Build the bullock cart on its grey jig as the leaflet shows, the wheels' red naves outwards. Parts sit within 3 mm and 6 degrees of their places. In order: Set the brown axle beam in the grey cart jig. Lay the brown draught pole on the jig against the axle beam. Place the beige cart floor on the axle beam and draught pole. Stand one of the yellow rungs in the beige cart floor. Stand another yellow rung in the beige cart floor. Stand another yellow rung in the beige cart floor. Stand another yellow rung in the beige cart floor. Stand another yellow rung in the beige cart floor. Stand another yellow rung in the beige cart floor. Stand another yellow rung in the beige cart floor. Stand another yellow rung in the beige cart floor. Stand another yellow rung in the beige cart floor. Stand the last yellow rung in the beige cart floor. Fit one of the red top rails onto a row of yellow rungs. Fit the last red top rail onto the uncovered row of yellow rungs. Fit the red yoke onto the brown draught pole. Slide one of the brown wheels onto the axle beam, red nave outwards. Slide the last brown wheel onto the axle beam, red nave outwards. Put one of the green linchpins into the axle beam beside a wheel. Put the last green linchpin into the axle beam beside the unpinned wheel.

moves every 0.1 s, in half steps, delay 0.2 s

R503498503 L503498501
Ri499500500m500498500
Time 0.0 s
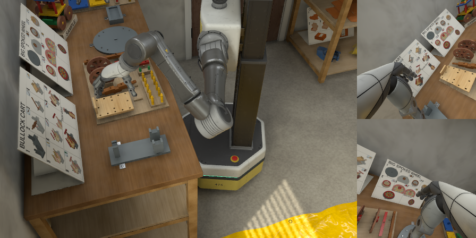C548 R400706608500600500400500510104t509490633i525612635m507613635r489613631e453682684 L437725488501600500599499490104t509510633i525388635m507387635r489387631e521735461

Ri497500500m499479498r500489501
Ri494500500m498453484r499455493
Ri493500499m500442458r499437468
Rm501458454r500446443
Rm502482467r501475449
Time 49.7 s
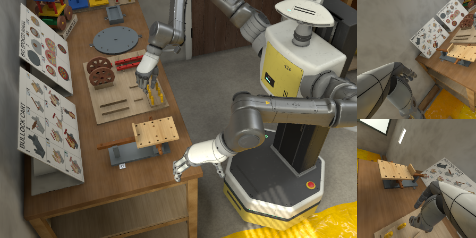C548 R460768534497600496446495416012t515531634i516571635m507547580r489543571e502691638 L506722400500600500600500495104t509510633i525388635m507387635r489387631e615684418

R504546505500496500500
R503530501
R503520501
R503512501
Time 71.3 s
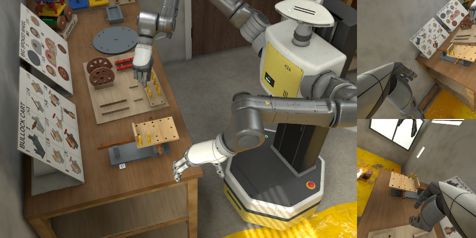C548 R458753533498600495473495404011t515531634i516571635m507547580r489543571e502691638 L506722400500600500600500495104t509510633i525388635m507387635r489387631e616684418

R499586551500500500500e502536530
R502578523e492524506
R501568508e486516493
R503550501
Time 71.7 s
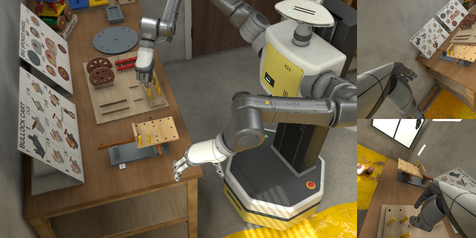C548 R457772545498600495473495404011t515531634i516571635m507547580r489543571e504698647 L506722400500600500600500495104t509510633i525388635m507387635r489387631e615684418

R503536501
R502522499
R503516501
hold
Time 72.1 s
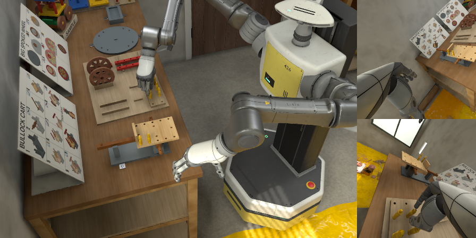C548 R457779545498600495473495404011t515531634i516571635m507547580r489543571e502701646 L506722400500600500600500495104t509510633i525388635m507387635r489387631e615684418

hold
R502498499
hold
Rt500501500i500498500
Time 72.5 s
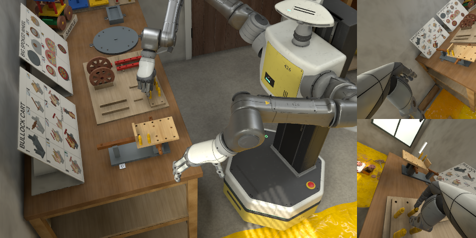C548 R457781545498600495473495404011t515531634i516571635m507547580r489543571e502701646 L506722400500600500600500495104t509510633i525388635m507387635r489387631e615684418

R502498499t500504500i500495500
R503500497
Rt501503500i501495500
R502498499t501503500i501495500
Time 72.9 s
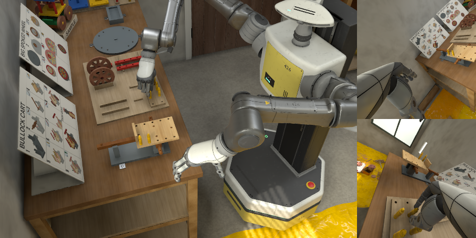C548 R457781545498600495473495404007t516534634i517567636m507547580r489543571e502701645 L506722400500600500600500495104t509510633i525388635m507387635r489387631e615684418

Rt501503500i501495500
Ri500495500
Rt500499500i500498499
Rt500504499i500495498m500500499
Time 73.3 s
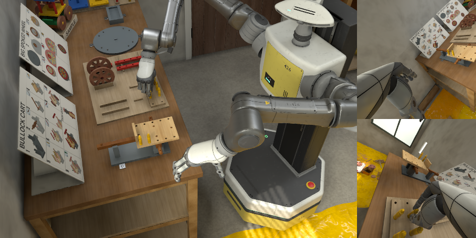C548 R457781544498600495473495404002t516536634i517562636m506547580r489543571e502701645 L506722400500600500600500495104t509510633i525388635m507387635r489387631e615684418

Rt501509497i502491496m500500496r500500497
Rt501511497
Rt501510497m500500497r500500497
Rt501509498m500500497r500500497
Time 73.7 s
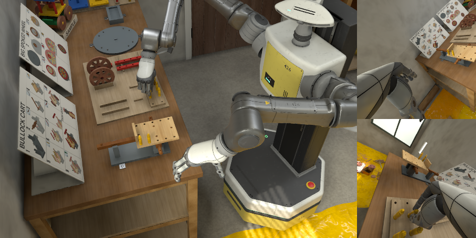C548 R457781544498600495473495404001t516537634i518560635m507547577r489543569e502701645 L506722400500600500600500495104t509510633i525388635m507387635r489387631e615684418

R504498498t501509498m500500497r500500497
Rt501509498m500500497r500500497
Rt501509497m500500497r500501497
hold
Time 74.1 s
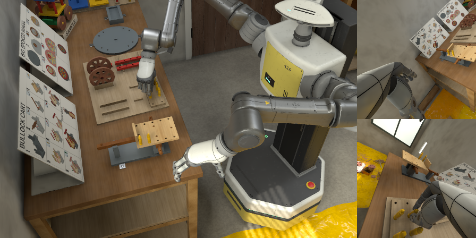C548 R458781544498600495473495404001t516537634i518561635m507548574r489543565e502701645 L506722400500600500600500495104t509510633i525388635m507387635r489387631e615684418

Rt501509497m500500497r500501497
hold
R502492499t501509498m500500497r500501498
R502482499
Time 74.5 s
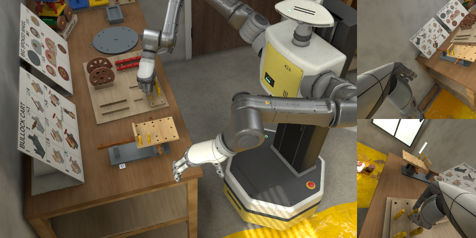C548 R457781544498600495473495404001t516537634i518561635m507548571r489544562e502701645 L506722400500600500600500495104t509510633i525388635m507387635r489387631e615684418

R503468501t501509498m500501498r500502499
R503458501
R505450491
R507442473e497476479
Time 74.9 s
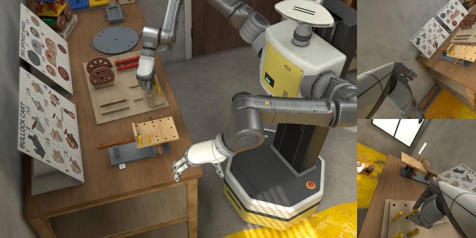C548 R457775544498600495473495404001t516537634i518561635m507549568r489546560e503700646 L506722400500600500600500495104t509510633i525388635m507387635r489387631e615684418

R512438442e487464456
R517438409
R519444386
R522454377e467462396
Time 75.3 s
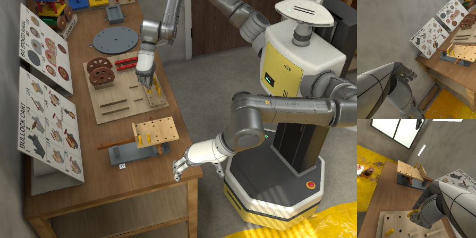C548 R459763533498600495473495404001t516537634i518561635m507549568r489547560e501693638 L506722400500600500600500495104t509510633i525388635m507387635r489387631e615684418

R523460374e472464388
R524464371e477468383
R526470370e481476379
R525476369e487482377
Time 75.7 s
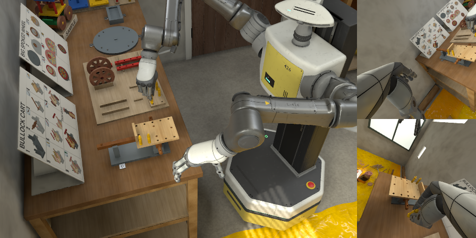C548 R464753502499600496473496404001t516537634i518561635m507549568r489547560e495685616 L506722400500600500600500495104t509510633i525388635m507387635r489387631e616684418

R522484372e491492377
R520490377e495498382
R518502398e497506400
R512514429e498512426
